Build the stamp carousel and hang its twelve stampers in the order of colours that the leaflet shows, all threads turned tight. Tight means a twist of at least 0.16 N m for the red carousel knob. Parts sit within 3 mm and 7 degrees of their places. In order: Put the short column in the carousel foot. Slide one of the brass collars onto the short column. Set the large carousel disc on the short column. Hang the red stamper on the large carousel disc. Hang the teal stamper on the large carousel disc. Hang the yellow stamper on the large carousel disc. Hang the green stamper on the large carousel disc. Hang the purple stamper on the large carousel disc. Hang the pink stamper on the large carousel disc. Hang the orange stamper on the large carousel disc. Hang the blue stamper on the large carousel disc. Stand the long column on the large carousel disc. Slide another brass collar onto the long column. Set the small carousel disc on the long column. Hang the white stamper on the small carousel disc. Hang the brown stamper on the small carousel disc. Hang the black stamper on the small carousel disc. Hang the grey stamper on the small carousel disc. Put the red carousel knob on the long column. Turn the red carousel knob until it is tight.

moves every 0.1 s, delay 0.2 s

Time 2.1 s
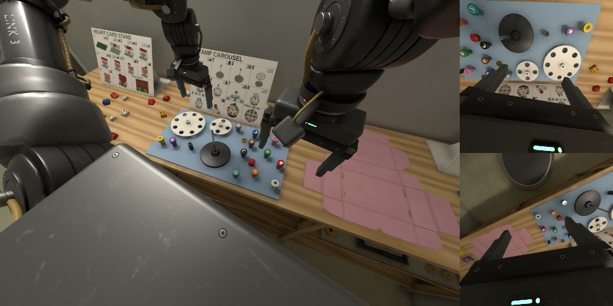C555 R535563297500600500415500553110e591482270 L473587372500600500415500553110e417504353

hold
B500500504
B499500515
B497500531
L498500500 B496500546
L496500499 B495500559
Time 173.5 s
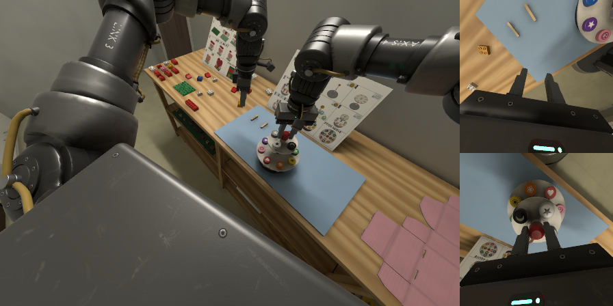C555 R553604345500600500401500510030e586519295 L518601390500600500483500401037e465511363

hold
hold
R501500500500501500516
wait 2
R500500500
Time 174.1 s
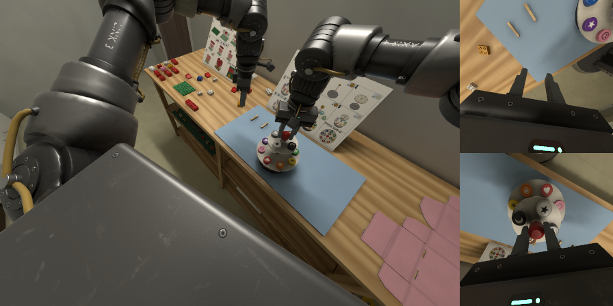C555 R554604345500600500402500521029e587520295 L518601390500600500483500401037e465511363

hold
hold
R499493500
R500481500e495480495
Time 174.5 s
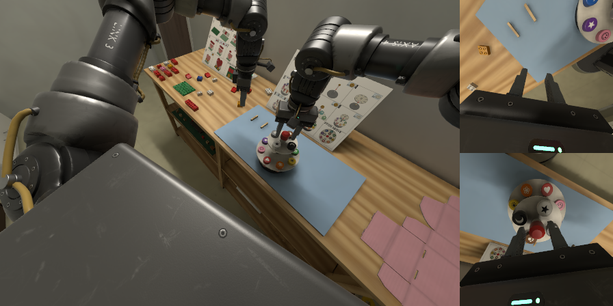C555 R554604345500600500402500522045e586520295 L517601390500600500483500401037e465511363

R502468496e496468490
R505461490e503465486
R512465478e517467480
R521477463e534471474
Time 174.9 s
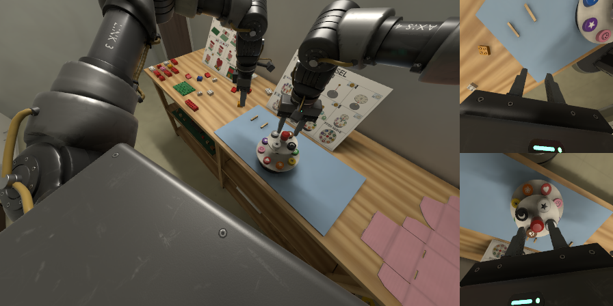C555 R554596344500600500402500522045e585514293 L517601390500600500483500401037e465511363

R528489451e547478469
R530493446
R528495450
R522496459
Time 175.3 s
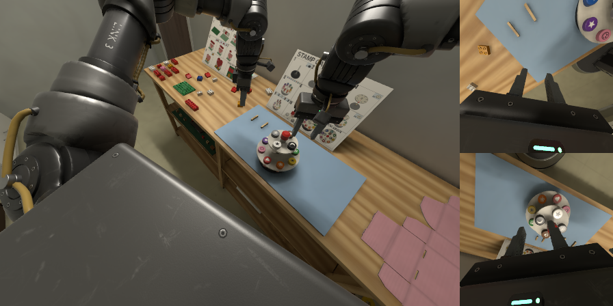C555 R562587330500600500402500522045e596503284 L517600390500600500483500401037e465510363

R515498473
R507499487
R502500496
hold
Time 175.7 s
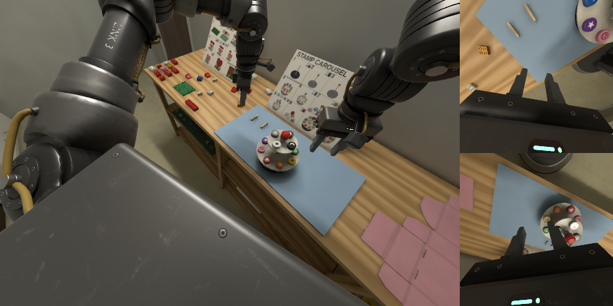C555 R569586317500600501402500522045e611500274 L517600390500600500483500401037e465510363

hold
hold
hold
hold
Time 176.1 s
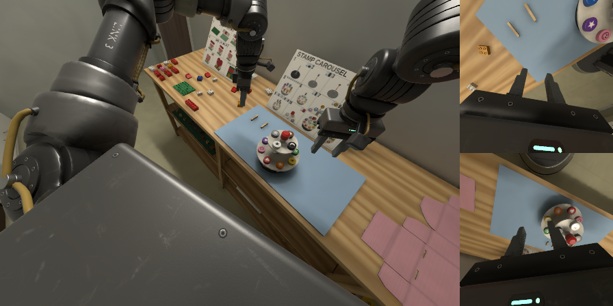C555 R570586316500600500402500522045e612500274 L517600390500600500483500401037e465510363

hold
hold
hold
hold
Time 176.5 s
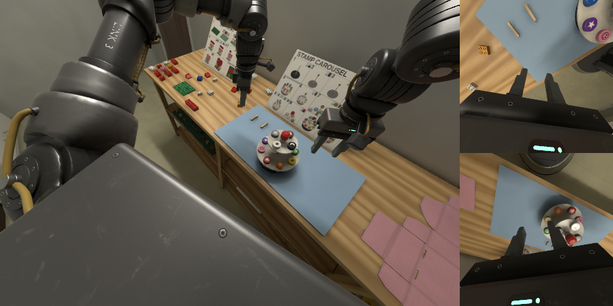C555 R570586316500600500402500522045e612500274 L517600390500600500483500401037e465511363

hold
